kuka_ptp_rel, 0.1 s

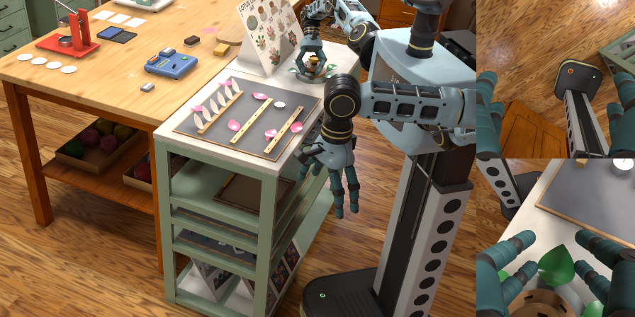R joints 41 101 -124 43 1 98 100, 66 -634 930, 18 65 -74, 97 -25 2, 38, tips 19 -27 131, 19 27 131, -19 28 131, -19 -27 130. L joints -15 128 26 99 -53 90 -53, 431 348 1190, 0 0 -100, 24 -97 0, 112, tips 19 66 131, 19 -66 131, -19 -66 131, -19 66 131. Torso joints 737. Base. Camera 855 1163 1918, -22 -78 -59, -97 25 3

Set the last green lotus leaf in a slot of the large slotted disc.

R: PTP_REL {A1 0.09, A2 -0.59, A3 -0.93, A4 -0.59, A5 0.81, A6 0.12, A7 -0.30}
R: GRIP(38.6)
